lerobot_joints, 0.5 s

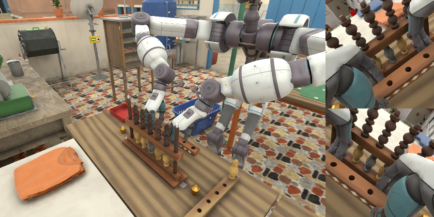R joints 129 50 -122 119 45 -51 87, 695 -146 99, -2 9 -100, 100 8 -1, 30, tips 22 32 153, 33 85 155, 9 81 154. L joints 126 35 -118 112 49 -49 83, 711 12 100, -4 -8 -100, -96 27 1, 30, tips 22 -33 153, 33 -85 155, 9 -81 154. Torso joints 436. Base. Camera 1247 396 623, -65 -59 -49, -67 74 0
{"right_j1.pos": 128.6, "right_j2.pos": 49.6, "right_j3.pos": -122.2, "right_j4.pos": 118.9, "right_j5.pos": 44.9, "right_j6.pos": -51.3, "right_j7.pos": 87.3, "right_grip.pos": 25, "right_thumb_x.pos": 21.5, "right_thumb_y.pos": 32.3, "right_thumb_z.pos": 152.6, "right_index_x.pos": 33.0, "right_index_y.pos": 85.1, "right_index_z.pos": 154.5, "right_middle_x.pos": 8.6, "right_middle_y.pos": 80.9, "right_middle_z.pos": 153.9, "left_j1.pos": 126.1, "left_j2.pos": 35.5, "left_j3.pos": -118.2, "left_j4.pos": 112.4, "left_j5.pos": 48.8, "left_j6.pos": -49.1, "left_j7.pos": 83.2, "left_grip.pos": 25, "left_thumb_x.pos": 22.1, "left_thumb_y.pos": -32.6, "left_thumb_z.pos": 152.9, "left_index_x.pos": 33.3, "left_index_y.pos": -85.2, "left_index_z.pos": 154.7, "left_middle_x.pos": 9.2, "left_middle_y.pos": -81.1, "left_middle_z.pos": 153.9, "t1.pos": 435.8, "forward.pos": 0.0, "left.pos": 0.0, "turn_left.pos": 0.0}

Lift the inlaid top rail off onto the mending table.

{"right_j1.pos": 121.6, "right_j2.pos": 48.2, "right_j3.pos": -122.6, "right_j4.pos": 115.8, "right_j5.pos": 36.6, "right_j6.pos": -49.0, "right_j7.pos": 91.4, "right_grip.pos": 13, "right_thumb_x.pos": 24.7, "right_thumb_y.pos": 66.2, "right_thumb_z.pos": 140.6, "right_index_x.pos": 31.7, "right_index_y.pos": 65.9, "right_index_z.pos": 148.6, "right_middle_x.pos": 8.0, "right_middle_y.pos": 65.9, "right_middle_z.pos": 147.9, "left_j1.pos": 119.9, "left_j2.pos": 34.2, "left_j3.pos": -119.5, "left_j4.pos": 109.3, "left_j5.pos": 40.9, "left_j6.pos": -47.0, "left_j7.pos": 86.7, "left_grip.pos": 13, "left_thumb_x.pos": 25.1, "left_thumb_y.pos": -67.1, "left_thumb_z.pos": 140.3, "left_index_x.pos": 31.2, "left_index_y.pos": -65.9, "left_index_z.pos": 148.8, "left_middle_x.pos": 8.3, "left_middle_y.pos": -66.2, "left_middle_z.pos": 147.9, "t1.pos": 435.9, "forward.pos": -0.1, "left.pos": 0.0, "turn_left.pos": 0.0}
